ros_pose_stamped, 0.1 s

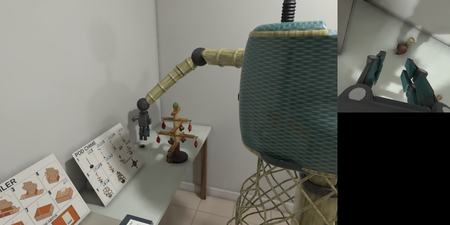R 869 -286 105, 3 0 -100, 20 -98 0, 47. Base. Camera 49 1016 803, 41 -85 -33, -91 -42 -4
pose: {position: {x: 0.8689, y: -0.2859, z: 0.1054}, orientation: {x: -0.995, y: -0.102, z: -0.017, w: 0.000}}
gripper: {position: 0.0474}
base: {forward: 0.0000, left: 0.0000, turn_left: 0.000}

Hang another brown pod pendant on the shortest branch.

pose: {position: {x: 0.8777, y: -0.2862, z: 0.0919}, orientation: {x: -0.999, y: 0.029, z: -0.023, w: -0.001}}
